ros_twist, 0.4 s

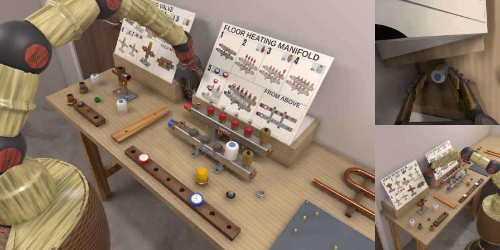R 806 -186 53, 32 -12 -94, -80 50 -33, 62. Base. Camera -201 -558 760, 70 29 -65, 38 -92 0

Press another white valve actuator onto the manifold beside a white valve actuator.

twist: {linear: {x: -0.001, y: 0.000, z: -0.020}, angular: {x: -0.01, y: 0.00, z: 0.00}}
gripper: {position: 0.022}
cmd_vel: {linear: {x: 0.000, y: 0.000}, angular: {z: 0.000}}
